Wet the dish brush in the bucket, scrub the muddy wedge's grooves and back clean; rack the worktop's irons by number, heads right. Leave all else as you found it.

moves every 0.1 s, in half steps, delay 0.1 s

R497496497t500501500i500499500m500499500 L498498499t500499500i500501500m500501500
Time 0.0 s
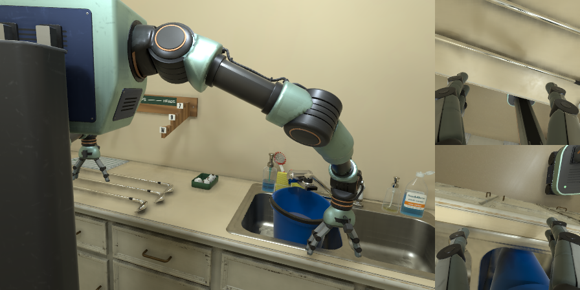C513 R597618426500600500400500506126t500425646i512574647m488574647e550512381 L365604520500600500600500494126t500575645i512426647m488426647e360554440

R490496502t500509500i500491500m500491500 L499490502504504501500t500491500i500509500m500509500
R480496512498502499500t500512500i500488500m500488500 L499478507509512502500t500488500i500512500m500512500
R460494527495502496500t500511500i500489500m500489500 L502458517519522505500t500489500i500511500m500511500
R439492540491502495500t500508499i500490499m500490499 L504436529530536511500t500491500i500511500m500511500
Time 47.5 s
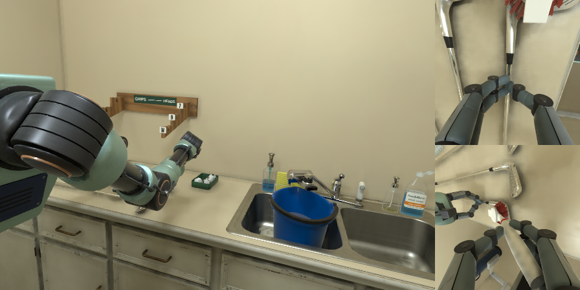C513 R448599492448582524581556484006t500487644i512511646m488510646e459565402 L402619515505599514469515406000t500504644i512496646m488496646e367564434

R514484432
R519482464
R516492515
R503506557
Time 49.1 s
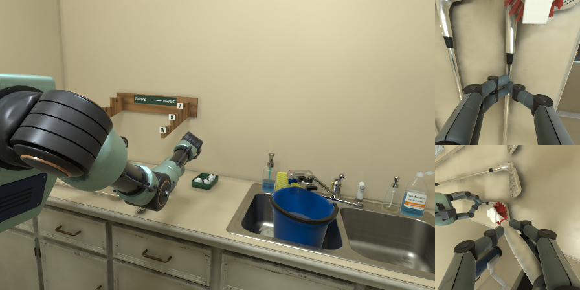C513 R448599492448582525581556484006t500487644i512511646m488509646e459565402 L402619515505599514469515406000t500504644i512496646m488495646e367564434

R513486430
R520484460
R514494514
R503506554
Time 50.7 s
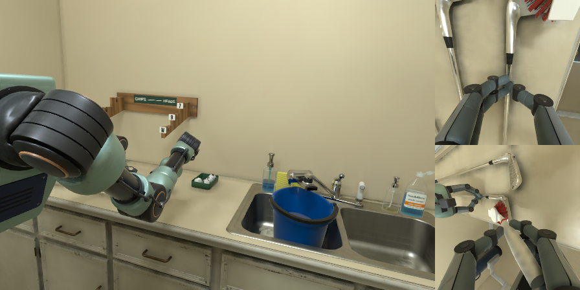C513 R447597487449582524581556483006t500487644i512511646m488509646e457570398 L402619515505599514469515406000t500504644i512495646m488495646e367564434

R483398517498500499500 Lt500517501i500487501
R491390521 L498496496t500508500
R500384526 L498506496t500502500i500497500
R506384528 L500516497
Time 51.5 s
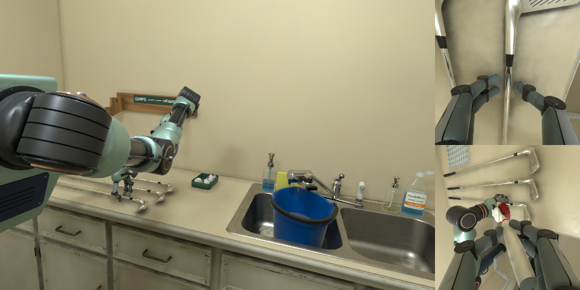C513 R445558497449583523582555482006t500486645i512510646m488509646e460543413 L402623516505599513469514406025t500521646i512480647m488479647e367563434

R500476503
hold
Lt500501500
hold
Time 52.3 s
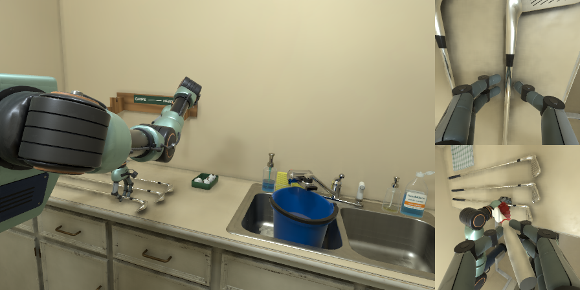C513 R446551498450583525581555481006t500486645i512510646m488509646e461539414 L402623516505599513469514406019t500518645i512482647m488482647e367563435

R517534488508542509500 Lt500497501i500505500m500506500
R515552484512554517500 Lt500496501i500505500m500506500
R508562481513560526500 Lt500496501i500505500m500506500
R499568476512556536500 Lt500500501i500506500m500506500
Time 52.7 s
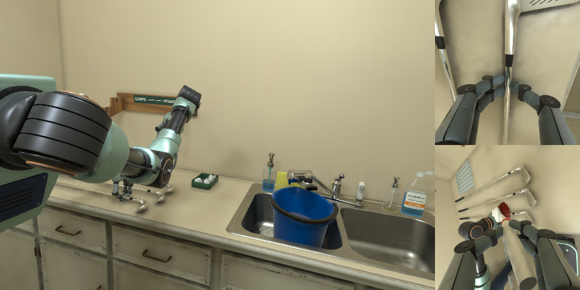C513 R449558497455578543570561463006t500486645i512510646m488509646e459557407 L402623515505599513468514406008t500514645i512488647m488489647e367562435

R493570474513552544500 Lt500501500i500506500m500501499
R493570471511544553500 Lt500494497i500504498m500506497
R492566468512536559500 Lt500484493i500510495m500512494
R497556469510526557500 Lt500476488i500517491m500519491
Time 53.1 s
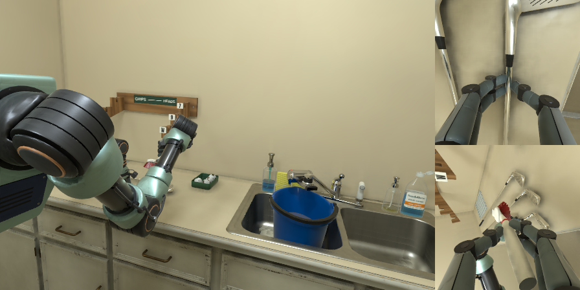C513 R449572492455560566532580449006t500486645i512510646m488509646e454579390 L402623516505599513468514406005t500513645i512491648m488491647e367562435

R498544470508518553500 Lt500475487i500519490m500521490
R501528480505512538500
R501520483504508527500
R498506490 L498496496i500513493
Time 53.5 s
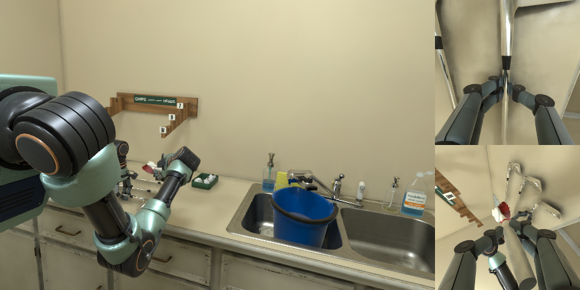C513 R448581487448538576494587452006t500486645i512510646m488509646e455591373 L403624516505599513468514406000t500503641i512498644m488499644e367563435

R498500493502500504500
hold
Lm500515492
hold
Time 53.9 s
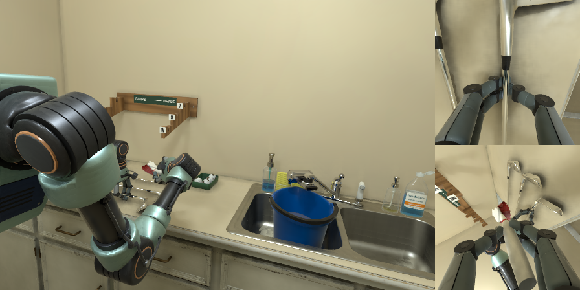C513 R448582486447534577488588453006t500486645i512510646m488509646e456592371 L402624516505599513468514406000t500502641i512498644m488499644e367563435

hold
L498494496
R498498499
hold
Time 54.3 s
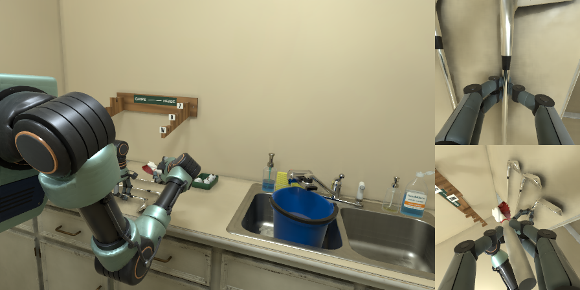C513 R448582486447534577488588453006t500486645i512510646m488509646e456592371 L402624516505599513468514406000t500502641i512498644m488499644e367563435

hold
hold
L498482496
L498466496
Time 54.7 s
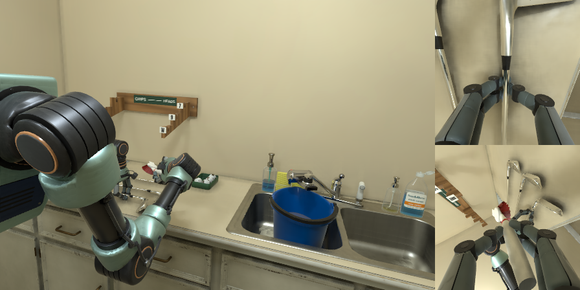C513 R448582486447534577488588453006t500486645i512510646m488509646e456592371 L402624515505599513468514406000t500502641i512498644m488499644e367563435

L498450496
L499442494
L499440494t500484490
L497450495
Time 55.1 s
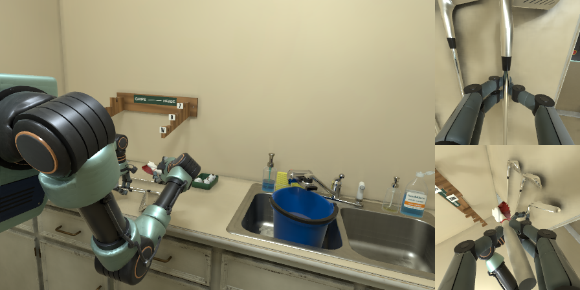C513 R448582486447534577488588453006t500486645i512510646m488509646e456592371 L402616515505599513468514406000t500502641i512498644m488499644e367563434

L497472495
L496496492
L495510483
L492510475
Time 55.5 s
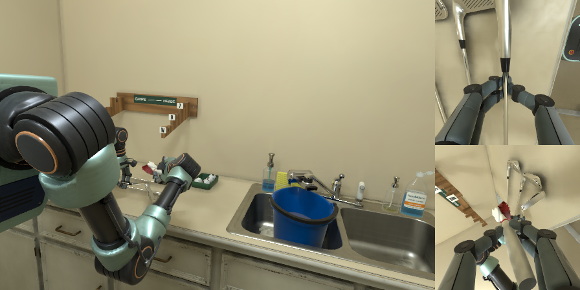C513 R448582486447534577488588453006t500486645i512510646m488509646e456592371 L402611515505599513468514406000t500502641i512498644m488499644e367563434

L488508467500502500500
L486510460
L484514459
L486516460500502500500
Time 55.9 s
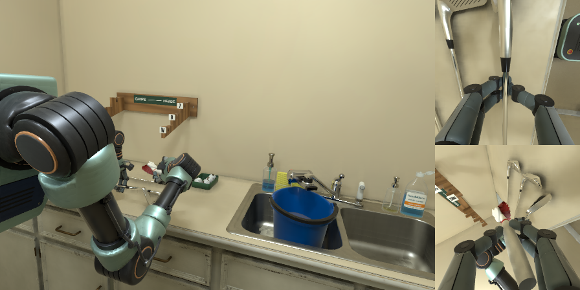C513 R448582486447534577488588453006t500486645i512510646m488509646e456592371 L400613509505599513467514407000t500502641i512498644m488499644e366570429

L488520464
L490524468
R500498497 L492524475499502502500
hold
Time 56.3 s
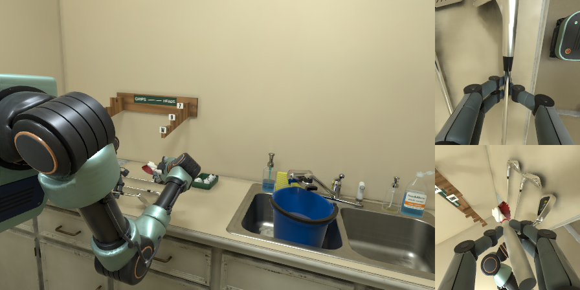C513 R448582486447534577488588453006t500486645i512510646m488509646e456592371 L398617502505599513466514407000t500502641i512498644m488499644e365577422

hold
hold
R502508491497502503500 L498504496
R504522483497502507500 L498512496
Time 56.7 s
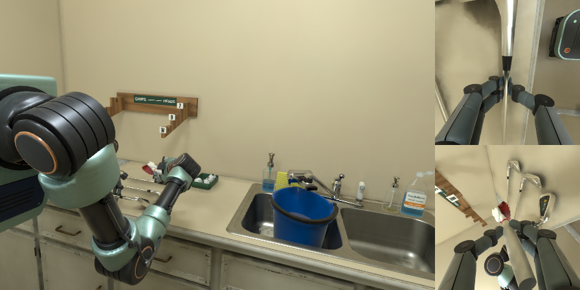C513 R448582486447534577488588453006t500486645i512510646m488509646e456592371 L397619501505599513465514407000t500502641i512498644m488499644e365578421

R510546472493506512500 L498516496
R515564463489508517500 L500512497
R517578457486508520500 L500506497
R513584456486508520500
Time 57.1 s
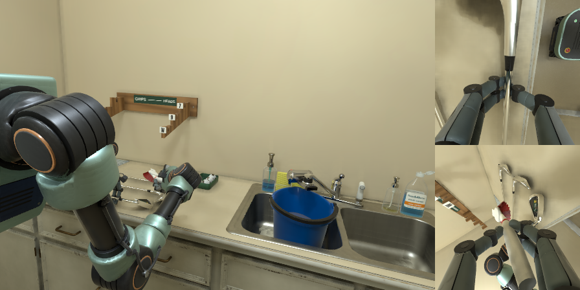C513 R450590482447534578480584450006t500486645i512510646m488509646e457594364 L397622500505599513465514407000t500502641i512498644m488499644e364579420

R504576467489506517500
R495564478493504512500
R486548491 Lt500486492i500511494m500512493
R483538499499502502500 Lt500492496i500506497m500507496
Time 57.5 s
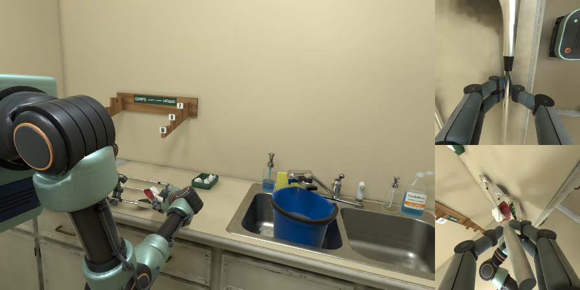C513 R452606475446534577468576444006t500486645i512510646m488509646e458597355 L397623500505599513465514407000t500502641i512498644m488499644e364579420

R483526502 Lt500498499i500501500m500502499
R490514500 L498498499t500504502i500496502m500497502
R494506498 Lt500506502i500496502m500497502
Li500496501
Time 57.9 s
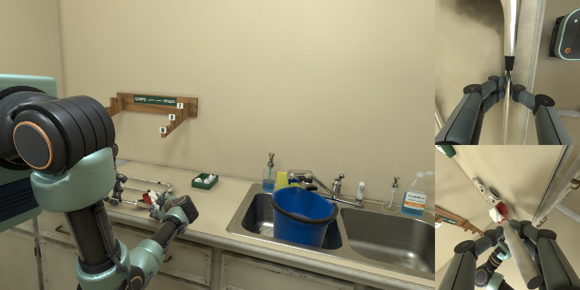C513 R449612475447533578467576444006t500486644i512510646m488509646e455597354 L397623500505599513465514407000t500504642i512497645m488498645e364579420

R498500499 Lt500498499i500501499m500502499
Lt500486493i500509495m500510495
R502500501 Lt500477487i500517492m500517491
R511508512 Li500515492m500515491
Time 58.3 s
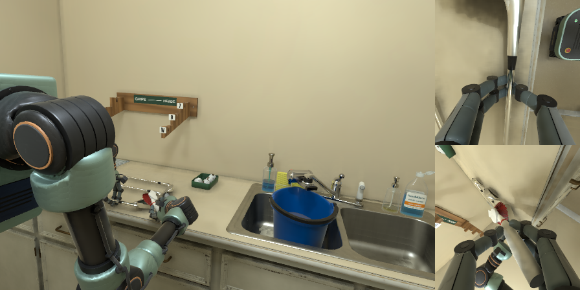C513 R449613475447533578466576444006t500487644i512511646m488509646e455597354 L397623500505599513465514407000t500507643i512496644m488498645e364579420

R519516518 Lt500484490i500511494m500512493
R507508501 Lt500491495i500505498m500506497
R485494475 Lm500506497
R465480467 Lt500483490i500512494m500513493
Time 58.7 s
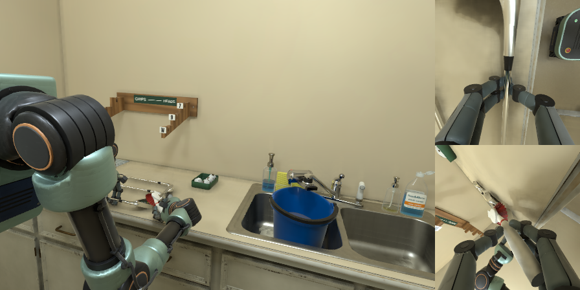C513 R451615477446533578466576445006t500486644i512511646m488509646e457597356 L397623500505599513465514407000t500504642i512499643m488500644e364579420

R461474476 Lt500482489m500514492
R482488503
R510504526 Li500513493m500514492
R533520532
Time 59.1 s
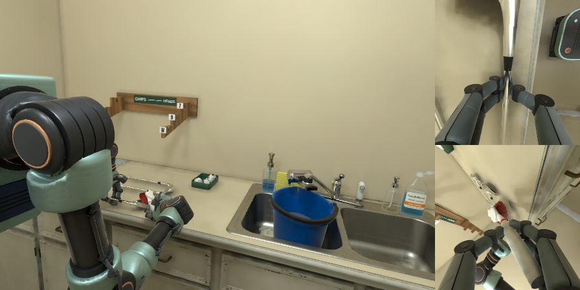C513 R446611473447533578466576445006t500487644i512511646m488509646e451598352 L397623500505599513465514407000t500503642i512499644m488500644e364579420

R536524522
R513512493
R484494469
R462480464
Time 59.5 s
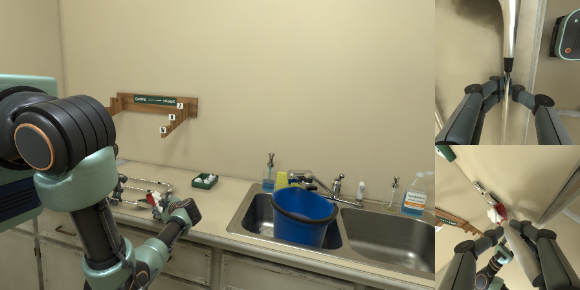C513 R451615478446533578466576445006t500487644i512511646m488509646e457597356 L397623500505599513465514407000t500503642i512499643m488500644e364579420

R461474478
R483488505
R511506527
R532520531
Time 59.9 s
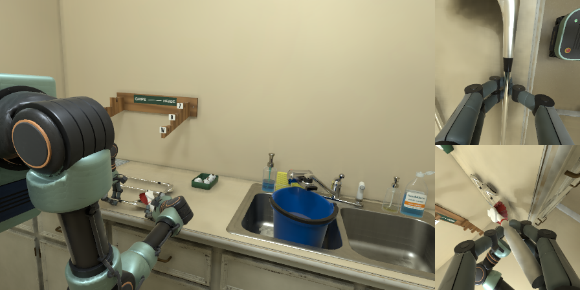C513 R445612473447533578466576445006t500487644i512511646m488509646e451598352 L397623500505599513465514407000t500503642i512499643m488500644e364579420

R535522521
R513510493
R484494472
R464480465
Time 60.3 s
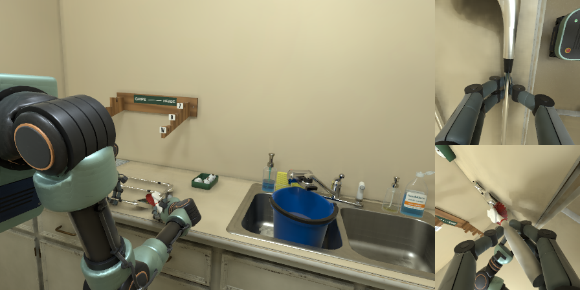C513 R451615478446533578466576445006t500487644i512511646m488509646e456597356 L397623500505599513465514407000t500503642i512499643m488500644e364579420

R459476477
R482488503
R513504526
R533518532
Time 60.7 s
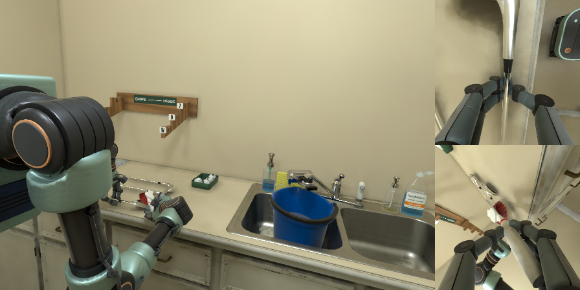C513 R445612473447533578466576445006t500487644i512511646m488509646e451598352 L397623500505599513465514407000t500503642i512499643m488500644e364579420

R535524521
R513512493
R486494470
R464480465
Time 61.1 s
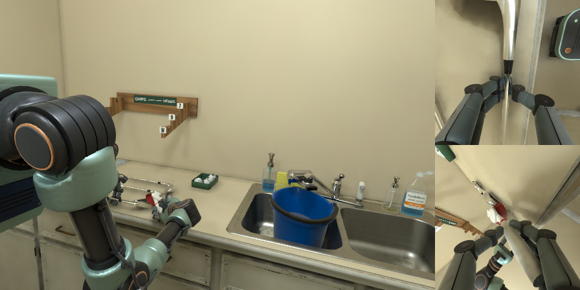C513 R451616478446533578466576445006t500487644i512511646m488509646e456597356 L397623500505599513465514407000t500503642i512499643m488500644e364579420

R459476477
R480488502
R508502525
R517506524
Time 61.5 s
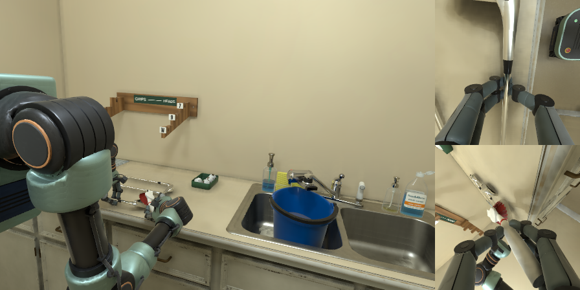C513 R445612473447533578466576445006t500487644i512511646m488509646e451598352 L397623500505599513465514407000t500503642i512499643m488500644e364579420

hold
hold
R497498497
R498496499
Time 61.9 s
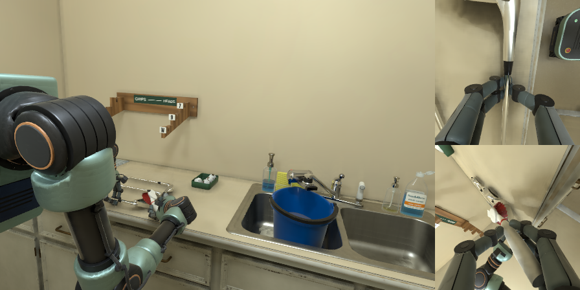C513 R448613477447533578466576445006t500487644i512511646m488509646e453597355 L397623500505599513465514407000t500503642i512499643m488500644e364579420

R505486497
R511472493500500497500
R517450495502500494500
R516430503505498491500
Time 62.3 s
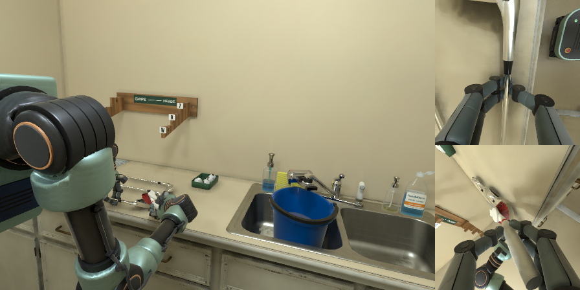C513 R449611476447534578467576444006t500487644i512511646m488509646e454597355 L397623500505599513465514407000t500503642i512499643m488500644e364579420

R507410516509494486500
R497404529512492482500
R488406537515492479500
R483416537515492479500
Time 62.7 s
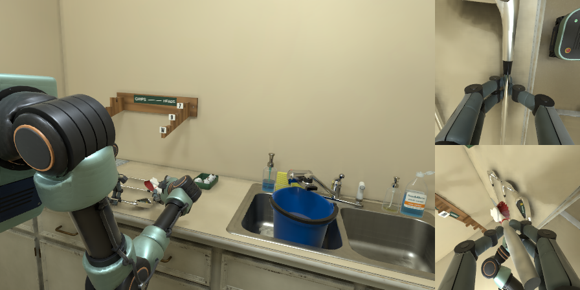C513 R451595479448535578476582447006t500487644i512511646m488509646e457595361 L397623500505599513465514407000t500503642i512499643m488500644e364579420

R483436530513494484500
R489458520508496491500
R495478506
R497490500501498498500
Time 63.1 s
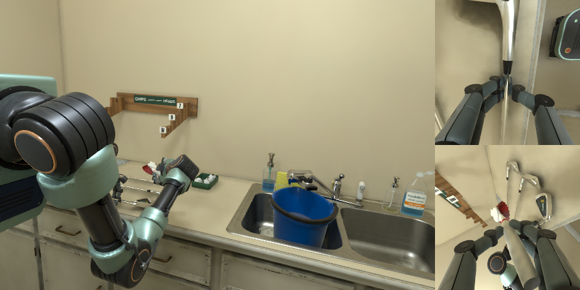C513 R448582486448534578488588454006t500487644i512511646m488509646e454592370 L397623500505599513465514407000t500503642i512499643m488500644e364579420

hold
hold
R500498497 L500484497
L498470496
